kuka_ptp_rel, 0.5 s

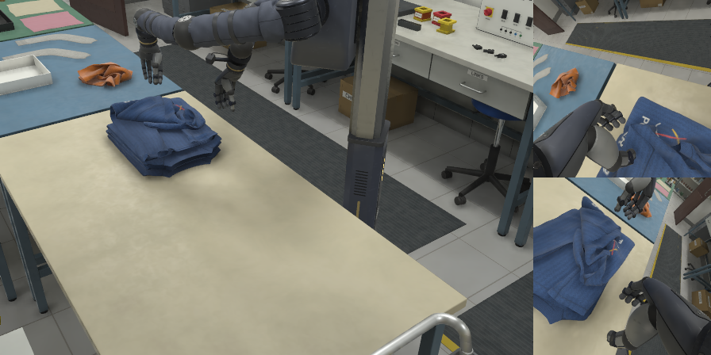R joints 60 9 -96 113 41 -108 142, 354 39 947, -14 22 -97, 76 -60 -25, 60, tips 15 9 125, 21 84 126, 4 84 125, -12 85 121, -28 87 109. L joints 75 -1 -82 40 81 -70 -29, 629 -15 979, -15 35 -92, -35 86 38, 48, tips 15 -16 124, 21 -79 125, 4 -79 125, -13 -80 122, -28 -82 109. Torso joints 823. Base. Camera -311 1665 1783, 26 -80 -54, -95 -31 0

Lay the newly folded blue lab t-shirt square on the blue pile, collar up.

R: GRIP(60.0)
L: PTP_REL {A1 -3.32, A2 -5.59, A3 0.11, A4 -11.17, A5 -0.99, A6 2.92, A7 -6.05}
L: GRIP(49.6)
